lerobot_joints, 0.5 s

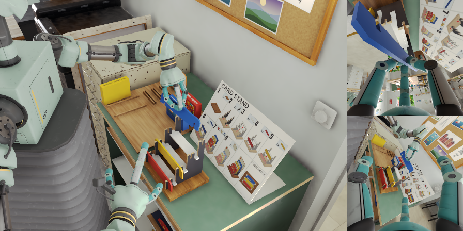R joints 23 55 -2 103 164 -93 43, 423 -251 365, 8 99 -11, 97 -5 25, 142, tips 0 -82 147, 71 41 147, -71 41 147. L joints 64 35 -44 111 114 -119 -31, 531 127 283, 28 -38 -88, 69 72 -10, 2, tips 0 11 147, 6 -5 145, -6 -5 145. Torso joints 452. Base. Camera 527 -797 1017, -2 76 -64, 100 3 1
{"right_j1.pos": 22.8, "right_j2.pos": 55.2, "right_j3.pos": -1.8, "right_j4.pos": 103.0, "right_j5.pos": 164.2, "right_j6.pos": -92.9, "right_j7.pos": 43.4, "right_grip.pos": 100, "right_thumb_x.pos": 0.0, "right_thumb_y.pos": -81.9, "right_thumb_z.pos": 146.7, "right_index_x.pos": 70.7, "right_index_y.pos": 40.8, "right_index_z.pos": 146.7, "right_middle_x.pos": -70.7, "right_middle_y.pos": 40.8, "right_middle_z.pos": 146.7, "left_j1.pos": 63.8, "left_j2.pos": 35.5, "left_j3.pos": -43.7, "left_j4.pos": 110.7, "left_j5.pos": 114.0, "left_j6.pos": -118.9, "left_j7.pos": -30.8, "left_grip.pos": 1, "left_thumb_x.pos": 0.0, "left_thumb_y.pos": 11.3, "left_thumb_z.pos": 146.5, "left_index_x.pos": 5.8, "left_index_y.pos": -4.9, "left_index_z.pos": 145.1, "left_middle_x.pos": -5.8, "left_middle_y.pos": -4.9, "left_middle_z.pos": 144.8, "t1.pos": 451.8, "forward.pos": 0.0, "left.pos": 0.0, "turn_left.pos": 0.0}

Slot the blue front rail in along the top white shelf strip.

{"right_j1.pos": 22.9, "right_j2.pos": 55.2, "right_j3.pos": -1.8, "right_j4.pos": 103.1, "right_j5.pos": 164.2, "right_j6.pos": -92.8, "right_j7.pos": 43.5, "right_grip.pos": 100, "right_thumb_x.pos": 0.0, "right_thumb_y.pos": -81.8, "right_thumb_z.pos": 146.7, "right_index_x.pos": 70.7, "right_index_y.pos": 40.8, "right_index_z.pos": 146.8, "right_middle_x.pos": -70.7, "right_middle_y.pos": 40.8, "right_middle_z.pos": 146.8, "left_j1.pos": 50.0, "left_j2.pos": 27.1, "left_j3.pos": -38.7, "left_j4.pos": 113.6, "left_j5.pos": 97.4, "left_j6.pos": -114.4, "left_j7.pos": -49.3, "left_grip.pos": 2, "left_thumb_x.pos": 1.0, "left_thumb_y.pos": -7.7, "left_thumb_z.pos": 135.5, "left_index_x.pos": -6.3, "left_index_y.pos": 8.8, "left_index_z.pos": 135.1, "left_middle_x.pos": 5.2, "left_middle_y.pos": 8.1, "left_middle_z.pos": 135.8, "t1.pos": 451.6, "forward.pos": 0.1, "left.pos": 0.1, "turn_left.pos": 0.0}
